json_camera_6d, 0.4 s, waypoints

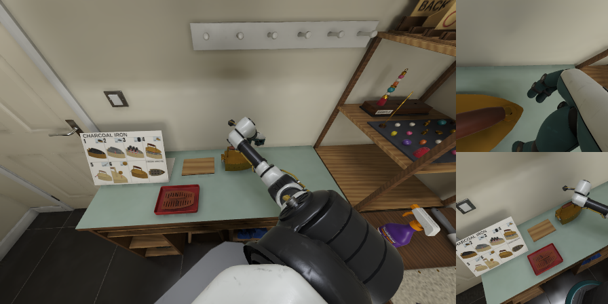R 142 -27 860, 3 73 68, 66 -53 53, 65, tips 15 9 124, 24 88 126, 6 89 125, -10 40 66, -21 39 59. Base. Camera 761, 0 -70 -72
{"arm": {"position": [0.142, -0.027, 0.860], "rotation": [-0.751, -0.435, 0.497, 0.660, -0.529, 0.533], "gripper": 0.065, "thumb": [0.015, 0.009, 0.124], "index": [0.024, 0.088, 0.126], "middle": [0.006, 0.089, 0.125], "ring": [-0.010, 0.040, 0.066], "little": [-0.021, 0.039, 0.059]}, "base": [0.000, 0.000, 0.000]}

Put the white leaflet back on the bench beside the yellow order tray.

{"arm": {"position": [0.041, -0.076, 0.810], "rotation": [-0.756, -0.402, 0.516, 0.654, -0.433, 0.621], "gripper": 0.044, "thumb": [0.015, 0.018, 0.124], "index": [0.024, 0.076, 0.126], "middle": [0.006, 0.078, 0.125], "ring": [-0.010, 0.040, 0.066], "little": [-0.021, 0.039, 0.059]}, "base": [0.000, 0.000, 0.000]}
